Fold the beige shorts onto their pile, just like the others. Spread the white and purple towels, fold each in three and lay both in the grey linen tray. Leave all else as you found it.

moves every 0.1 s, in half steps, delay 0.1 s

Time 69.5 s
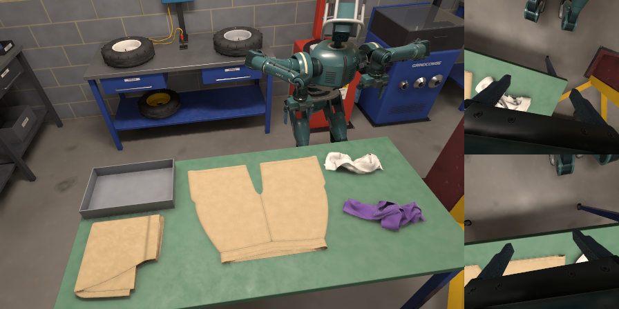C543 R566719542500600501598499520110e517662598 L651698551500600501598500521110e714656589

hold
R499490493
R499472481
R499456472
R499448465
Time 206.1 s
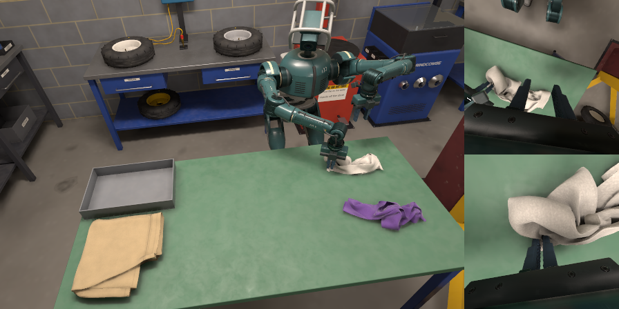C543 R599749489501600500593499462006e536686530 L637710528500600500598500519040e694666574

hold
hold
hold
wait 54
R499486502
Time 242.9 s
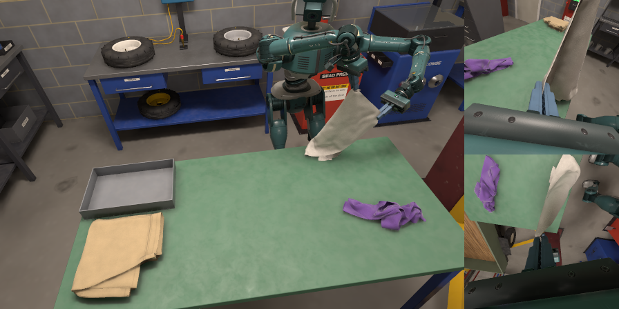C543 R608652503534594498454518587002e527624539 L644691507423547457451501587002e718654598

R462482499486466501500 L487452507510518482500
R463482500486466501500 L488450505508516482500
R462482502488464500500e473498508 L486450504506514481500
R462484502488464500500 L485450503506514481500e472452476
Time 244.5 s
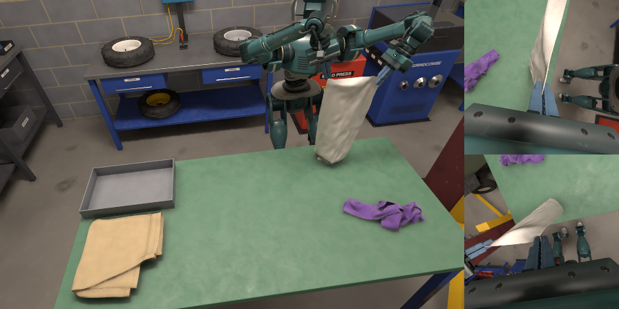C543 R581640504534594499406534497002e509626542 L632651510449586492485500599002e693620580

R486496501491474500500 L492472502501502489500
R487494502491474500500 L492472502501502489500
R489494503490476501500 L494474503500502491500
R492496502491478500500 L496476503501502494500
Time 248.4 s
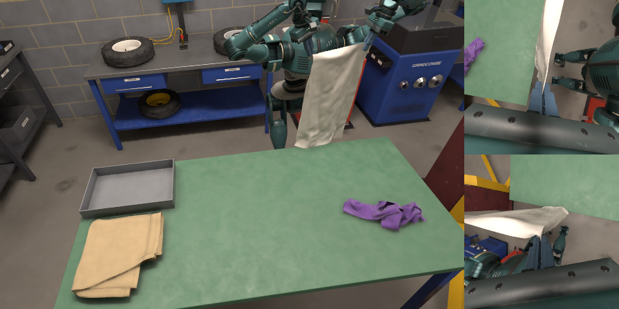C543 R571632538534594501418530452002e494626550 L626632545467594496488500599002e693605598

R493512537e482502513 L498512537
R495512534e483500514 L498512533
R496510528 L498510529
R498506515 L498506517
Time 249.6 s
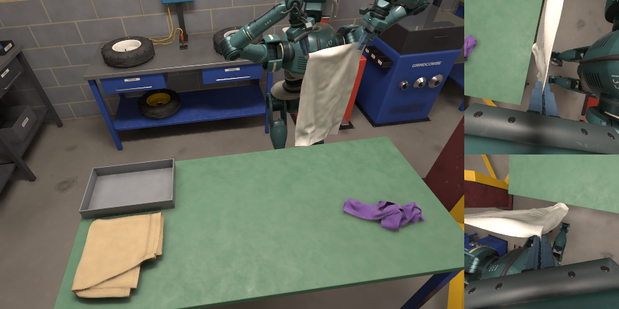C543 R569635548534594501418530452002e489627553 L625635554466594496488500599002e697607603

R500502500 L500504500
R500512500e500512500 L500512500e498508504
R500528500e500528500 L500526500e498524504
R500540500e500540500 L500540500e499538502
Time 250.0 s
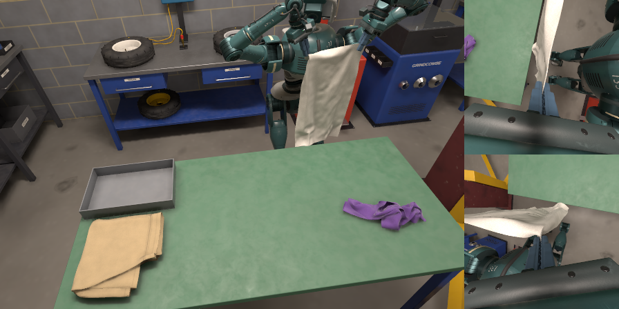C543 R570637548534594501418530452002e489628553 L625637554466594496488500599002e697607603

R500548500e497546501 L501550498e503546499
R500552500e496548500 L502552501e503546499
R500546500e498544499 L500544500e503542499
R500538500e500540500 L500538500e500540500
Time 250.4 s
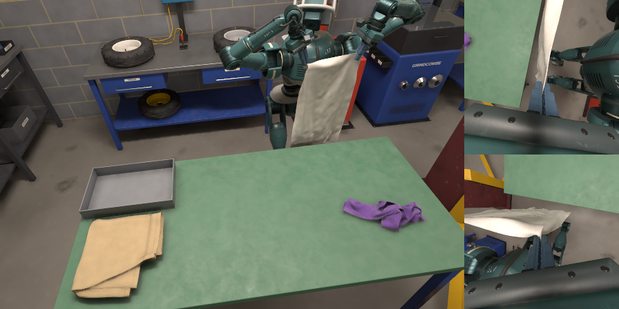C543 R570648548534594501418531452002e489637553 L625648554467594496488500599002e698617603

R500540500e500542500 L500542500e500542500
R500542500e500542500 L500544500e500542500
R500542500e500542500 L500542500e500542500
R500540500e500542500 L500538500e500542500
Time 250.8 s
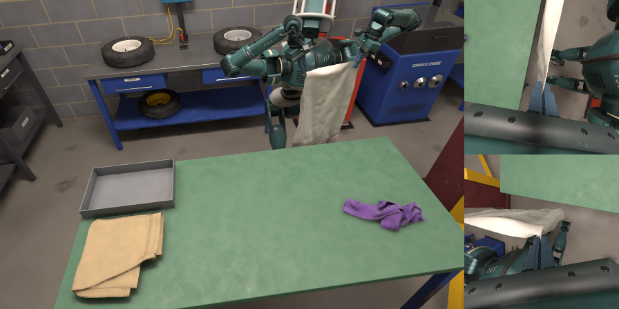C543 R570656548534594501418530452002e489646553 L625656554467594496488500599002e698626603

R500540500e500542500 L500538500e500542500
R500532500e502538501 L500534500e497538501
R500520500e504526502 L500522500e496528500
hold
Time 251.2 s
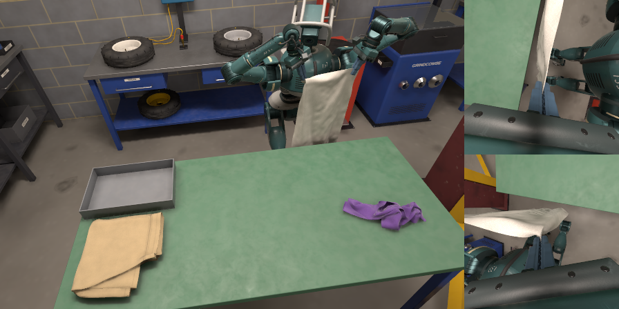C543 R570664547534594501418530452002e489655553 L625665554466594496488500599002e697635603

hold
hold
hold
hold
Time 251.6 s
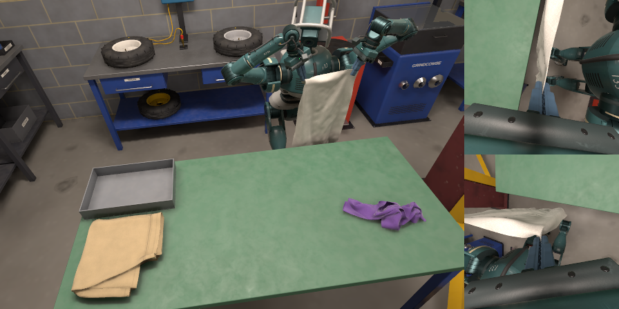C543 R570665548534594501418530452002e489656553 L625665554467594496488500599002e697636604

L500500500
hold
hold
hold
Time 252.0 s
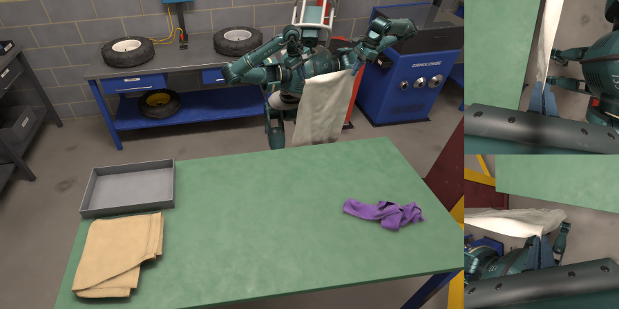C543 R570665548534594501418530452002e489656553 L625665554466594496488500599002e697636604

hold
B500499500
B500496500
B500493500
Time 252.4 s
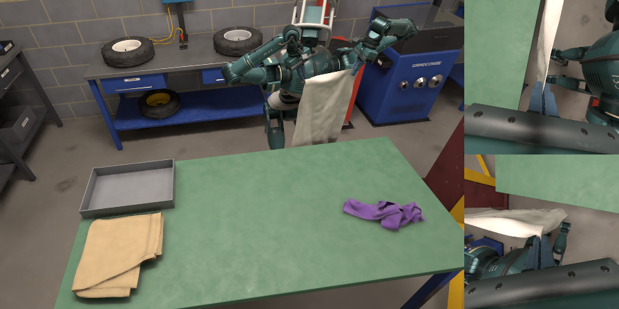C543 R569665547534594501418530452002e489656553 L625665554466594496488500599002e697636603

B499489500
B499485500
B499482500
B499479500
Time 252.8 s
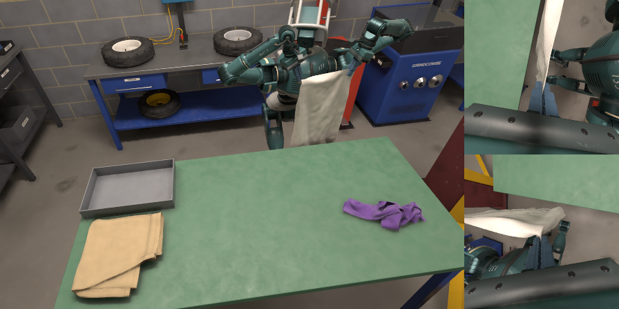C543 R565665547534594501418530452002e485656553 L621665554466594496488500599002e692636603

B498476500
B498473500
B498471500
B498469500
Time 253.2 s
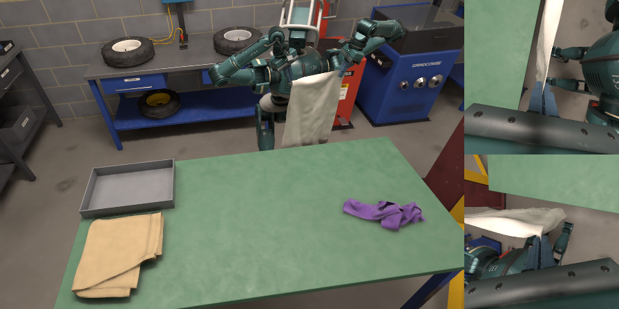C543 R553665546534594501418530452002e474656551 L609665552466594496488500599002e682636602

B498467500
B498465500
B498464500
B497462501
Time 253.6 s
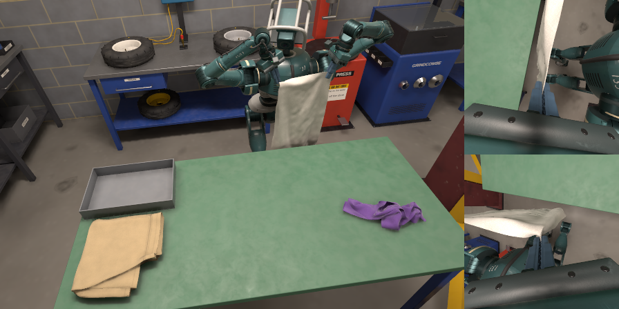C543 R538665544534594501418530452002e460656550 L594665550466594496488500599002e668636600

B497461501
B497461500
B498462500
B498463500
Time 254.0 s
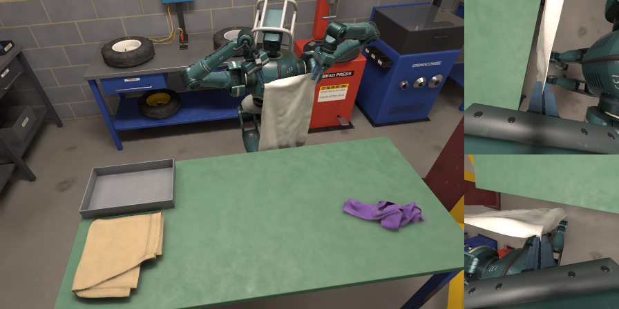C543 R521665542534594501418530452002e443656548 L577665548466594496488500599002e651636598

B498463500
B498464500
B498465500
B498467500
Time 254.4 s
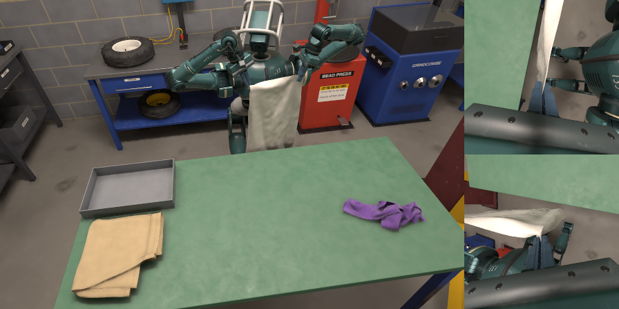C543 R505665540534594501418531452002e427656545 L561665546467594496488500599002e635636596

B498469500
B498472500
B498474500
B498477500
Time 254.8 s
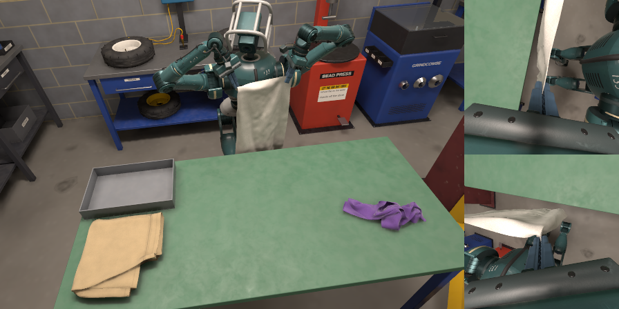C543 R494665538534594501418531452002e413656544 L549665545467594496488500599002e621636594

B498480500
B499483500
B500486500
B500490500
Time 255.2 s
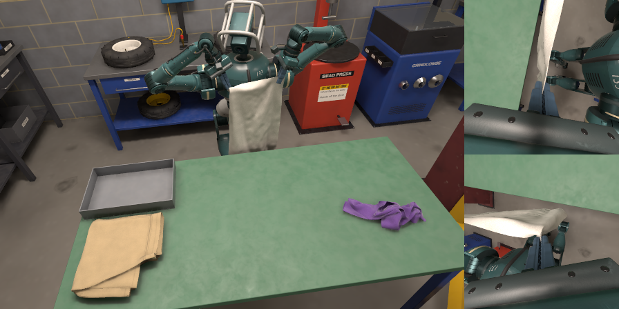C543 R484665537534594501418530452002e404656543 L540665544467594496488500599002e612636593

B499493500
hold
hold
hold
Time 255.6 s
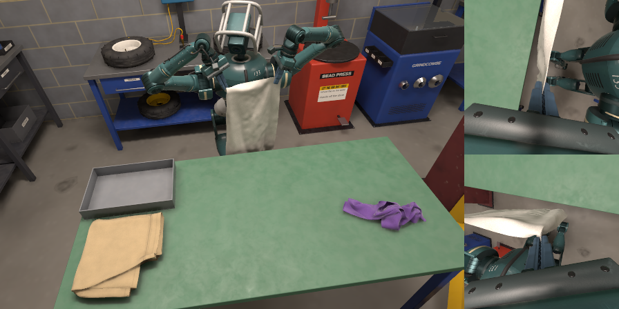C543 R481665537534594501418531452002e401656542 L537665544467594496488500599002e609636593

hold
hold
hold
hold
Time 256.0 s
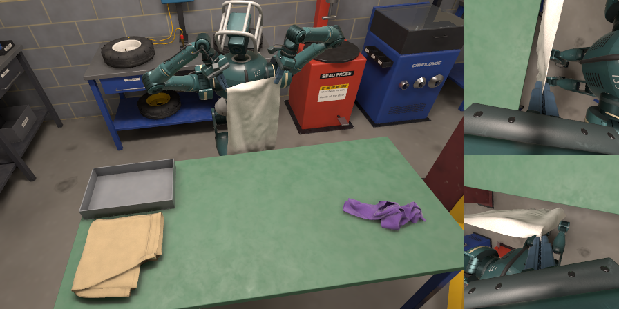C543 R482665537534594501418530452002e401656542 L537665544466594496488500599002e609636593

hold
hold
hold
hold
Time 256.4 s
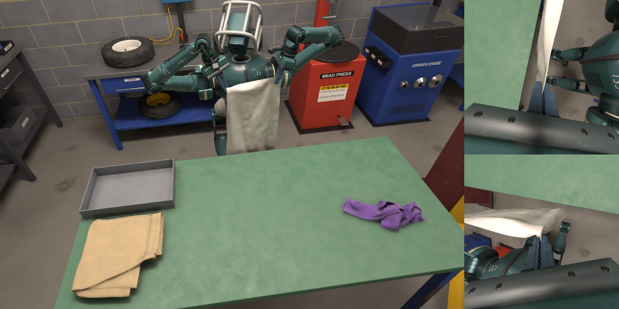C543 R482665537534594501418530452002e401656542 L537665544466594496488500599002e609636593

hold
hold
hold
hold
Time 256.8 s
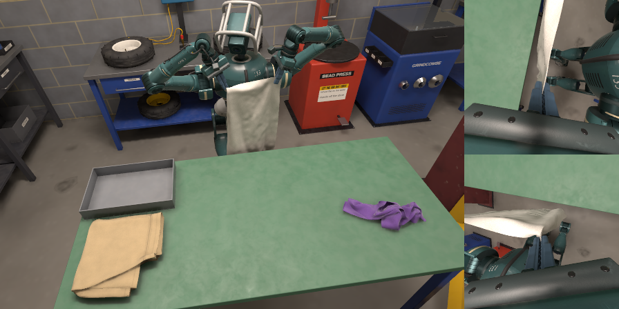C543 R482665537534594501418530452002e401656542 L537665544466594496488500599002e609636593

hold
hold
hold
hold
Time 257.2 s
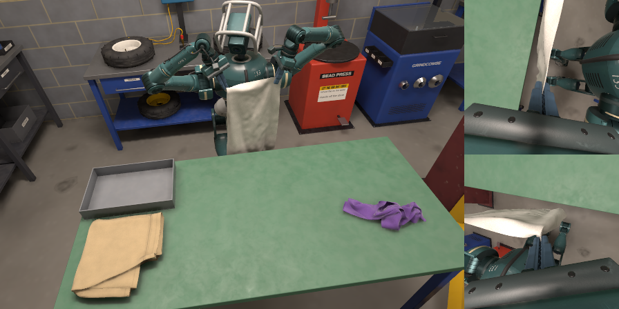C543 R482665537534594501418530452002e401656542 L537665544466594496488500599002e609636593

hold
hold
hold
R500512500 L500512500
R500524500499500502500 L500524500501500498500
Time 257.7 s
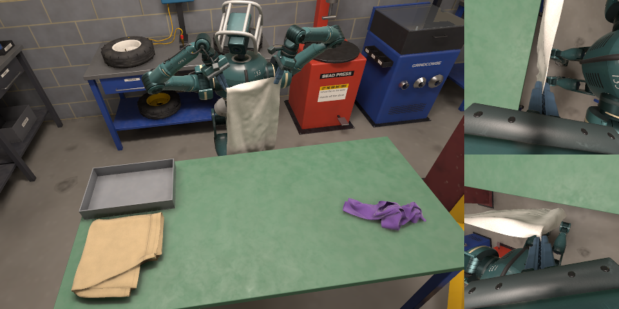C543 R482665537534594501418530452002e401656542 L537665544466594496488500599002e609636593

R499532497501500503500 L503532499
R499534497501500503500 L503534499499500497500
R502536496 L502536496
R500538496498500504500 L502538496499500497500
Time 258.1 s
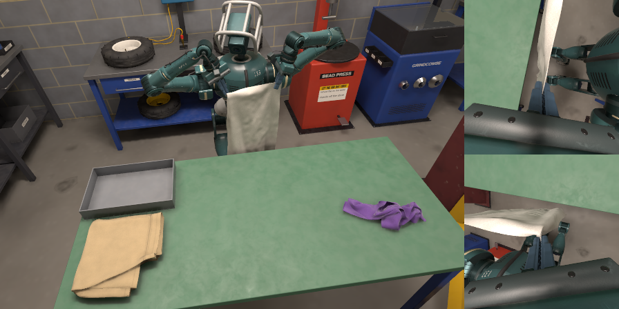C543 R482672536533595501417529452002e400659542 L538672543468595496488500599002e610638593

R500540496500500504500 L503540495502500496500
R501540494500500504500e493510501 L504542493502502496500e501504494
R500542491 L502544492500502496500
R500544491500500504500 L502544492
